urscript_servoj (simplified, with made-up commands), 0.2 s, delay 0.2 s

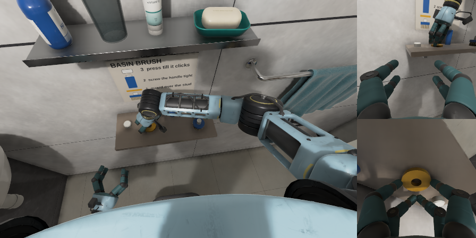R joints 58 8 -86 83 47 -69 -54, 464 93 922, 26 23 -94, -67 75 0, 52, tips 19 -34 131, 19 34 131, -19 6 131, -19 -6 131. L joints -39 45 -38 95 50 61 63, 278 232 877, 97 -24 0, -24 -97 0, 70, tips 19 43 131, 19 -43 132, -19 -43 132, -19 43 132. Torso joints 820. Base. Camera 119 -6 1504, 51 -6 -86, -12 -99 0
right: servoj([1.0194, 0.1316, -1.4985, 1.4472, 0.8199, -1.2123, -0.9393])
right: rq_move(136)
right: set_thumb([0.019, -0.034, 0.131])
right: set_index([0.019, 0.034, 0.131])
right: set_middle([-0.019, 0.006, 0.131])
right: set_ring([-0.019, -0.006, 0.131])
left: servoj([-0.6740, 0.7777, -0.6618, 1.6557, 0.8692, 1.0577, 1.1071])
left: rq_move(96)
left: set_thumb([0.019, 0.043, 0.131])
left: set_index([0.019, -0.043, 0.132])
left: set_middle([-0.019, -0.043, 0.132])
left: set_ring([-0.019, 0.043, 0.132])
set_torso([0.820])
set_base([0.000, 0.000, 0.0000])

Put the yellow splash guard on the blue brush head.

right: servoj([1.0609, 0.2676, -1.4458, 1.7336, 0.8397, -1.3741, -0.8073])
right: rq_move(171)
right: set_thumb([0.019, -0.025, 0.130])
right: set_index([0.019, 0.020, 0.129])
right: set_middle([-0.019, -0.005, 0.125])
right: set_ring([-0.019, 0.005, 0.125])
left: servoj([-0.6747, 0.7775, -0.6619, 1.6565, 0.8690, 1.0579, 1.1058])
left: rq_move(95)
set_base([0.000, 0.000, -0.0003])
